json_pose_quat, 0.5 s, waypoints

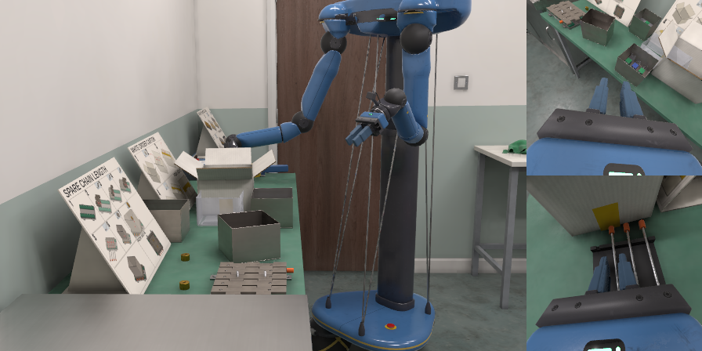R 550 -341 37, 49 59 -64, 77 -64 0, 19. L 485 289 266, 81 -9 -57, -11 -99 0, 25. Base. Camera 1819 1540 512, -60 -78 -19, -79 61 -1
{"right": {"position": [0.550, -0.341, 0.037], "rotation": [0.180, -0.820, -0.386, -0.383], "gripper": 0.019}, "left": {"position": [0.485, 0.289, 0.266], "rotation": [0.027, 0.886, -0.046, 0.460], "gripper": 0.025}, "base": [0.000, 0.000, 0.000]}

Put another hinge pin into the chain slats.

{"right": {"position": [0.552, -0.337, 0.029], "rotation": [0.179, -0.820, -0.385, -0.384]}, "left": {"position": [0.484, 0.289, 0.266]}}
